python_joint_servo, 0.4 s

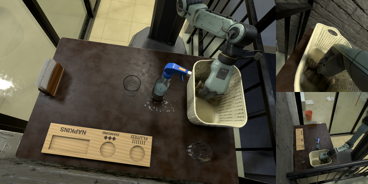R joints -38 17 102 -20 -88 36, 575 322 780, 0 6 -100, 100 -3 0, 0, tips 21 44 149, 28 63 151, 6 62 150, -16 59 146. Torso joints 538. Base. Camera 929 70 1401, -36 -7 -93, -35 93 6
arm.servo_j([-0.666, 0.301, 1.781, -0.355, -1.535, 0.628])
arm.gripper.move(0.000)
arm.move_thumb(0.021, 0.044, 0.149)
arm.move_index(0.028, 0.063, 0.151)
arm.move_middle(0.006, 0.062, 0.150)
arm.move_ring(-0.016, 0.059, 0.146)
torso.move(0.538)
base.move(0.000, 0.000, 0.000)

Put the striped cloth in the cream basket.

arm.servo_j([-0.666, 0.305, 1.789, -0.354, -1.547, 0.623])
arm.gripper.move(0.031)
arm.move_thumb(0.019, 0.026, 0.148)
arm.move_index(0.027, 0.087, 0.150)
arm.move_middle(0.005, 0.088, 0.150)
arm.move_ring(-0.017, 0.091, 0.147)
